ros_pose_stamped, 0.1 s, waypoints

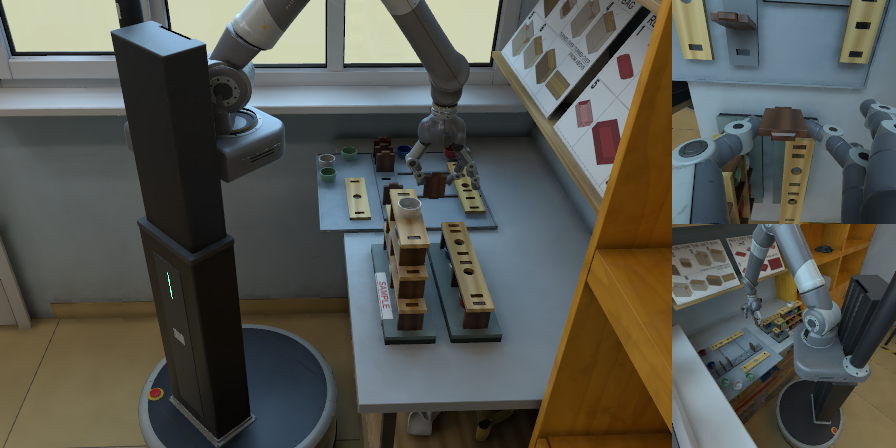R 434 -331 180, 1 0 -100, 73 -68 0, 48, tips 0 -38 175, 30 95 176, 0 34 178, -30 95 176. Base. Camera -738 -1117 1015, 59 57 -58, 70 -71 1
pose: {position: {x: 0.4339, y: -0.3309, z: 0.1797}, orientation: {x: -0.916, y: -0.401, z: -0.003, w: 0.001}}
gripper: {position: 0.0479}
thumb: {thumb_x: 0.0000, thumb_y: -0.0376, thumb_z: 0.1755}
index: {index_x: 0.0303, index_y: 0.0954, index_z: 0.1759}
middle: {middle_x: 0.0000, middle_y: 0.0335, middle_z: 0.1778}
ring: {ring_x: -0.0303, ring_y: 0.0946, ring_z: 0.1763}
base: {forward: 0.0000, left: 0.0000, turn_left: 0.000}

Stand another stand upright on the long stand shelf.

pose: {position: {x: 0.4051, y: -0.4014, z: 0.1797}, orientation: {x: -0.918, y: -0.397, z: 0.002, w: -0.001}}
gripper: {position: 0.0337}
thumb: {thumb_x: 0.0000, thumb_y: -0.0206, thumb_z: 0.1717}
index: {index_x: 0.0303, index_y: 0.0955, index_z: 0.1758}
middle: {middle_x: 0.0000, middle_y: 0.0110, middle_z: 0.1713}
ring: {ring_x: -0.0303, ring_y: 0.0942, ring_z: 0.1766}
base: {forward: 0.0001, left: 0.0000, turn_left: 0.001}
